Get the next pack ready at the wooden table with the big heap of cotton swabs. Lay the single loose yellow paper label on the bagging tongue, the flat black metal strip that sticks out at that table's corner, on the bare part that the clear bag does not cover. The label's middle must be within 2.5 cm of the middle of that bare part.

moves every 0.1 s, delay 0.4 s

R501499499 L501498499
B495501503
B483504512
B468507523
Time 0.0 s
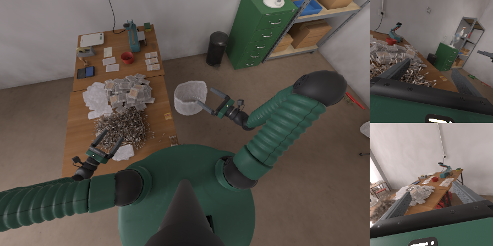C569 R526647349425507565566505575110e582564297 L400668297542507591590487459110e378586223

L499498495 B456509530
B452510533
B455509531
B465507524
B481504513
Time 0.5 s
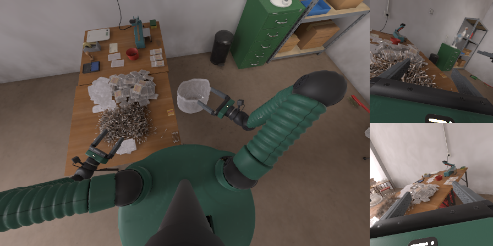C569 R526647348424507565566506575110e583564297 L400668296542507591590487459110e378586226

hold
hold
hold
hold
hold
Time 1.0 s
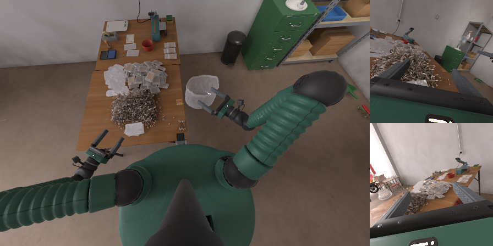C569 R527647349425507565566505575110e583565299 L400668298542506591590487459110e379586225

hold
hold
hold
hold
R497500505497501498460
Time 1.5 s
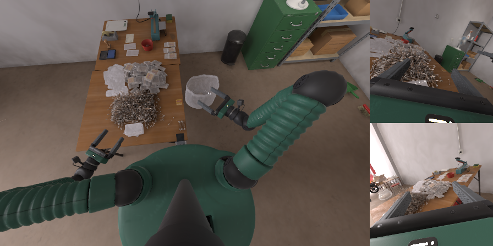C569 R526647349425507565566505575110e582564297 L400668297542507591590487459110e378586223

R493503513493503496460
R488505521489504494460
R486508527486505492464
R484510529485506491500
R484511529485507490500
R483512527484507490500
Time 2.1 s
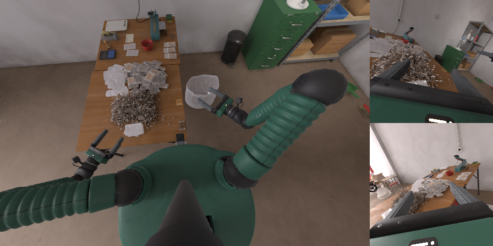C569 R525648351426512566567507574089e579562296 L400668297542507591590487459110e378586223

R483514526484507490500
R483516525484507490500
R483517523484507490500
R484519521484507490500
R483521519484507490500
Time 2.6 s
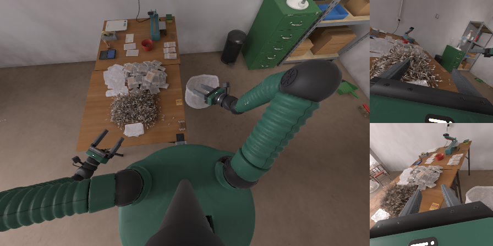C569 R516654366436540566575514564053e565554294 L400668297542507591590487459110e378586223

R483524517484507490500
R483525515485507490500
R484527513485507490500
R485527511485507491500
R486528508485507491500
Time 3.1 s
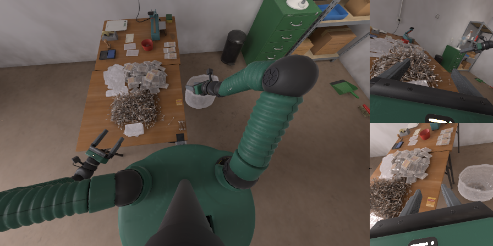C569 R507664378452567557584517551053e555554297 L400668297542507591590487459110e379586223

R486530504485506491500
R486532500485506491500
R487532498485506491500
R488532496485506491500
R489532495485506491500
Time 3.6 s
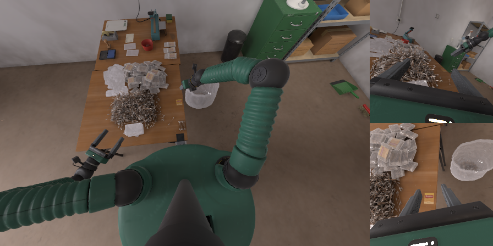C569 R498679384471587540592514536053e556569311 L400668297542507591590487459110e379586223

R490530493486506491500
R492526492488505492500
R495520493491504494500
R497514494494503496500
R499506497497501498500
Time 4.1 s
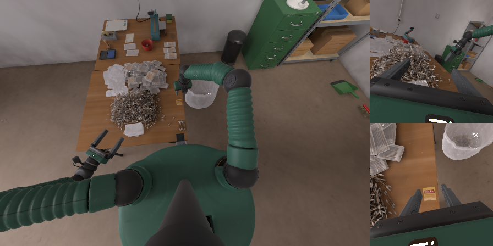C569 R491696383489598515597507523053e544591322 L400668297542507591590487459110e379586223

R500501499
hold
hold
hold
hold
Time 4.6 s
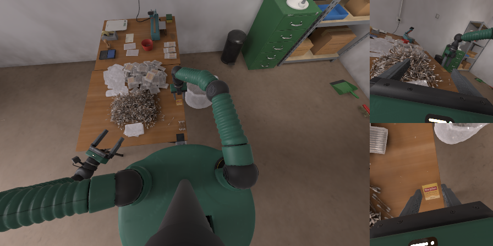C569 R488706380500600500599500516053e533606324 L400668297542507591590487459110e379586223

hold
R502497499
hold
R501497499
hold
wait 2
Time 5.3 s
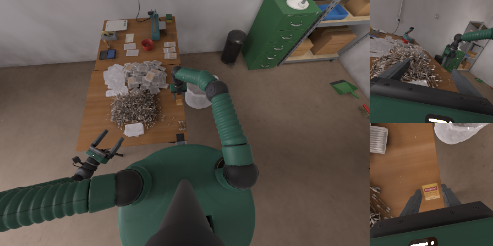C569 R488706380500600500599500516053e533606324 L400668297542507591590487459110e379586223

R499506498500501499500
R498513496
R498516496500501500500
R499515497500501500500
R499513498
R500509499
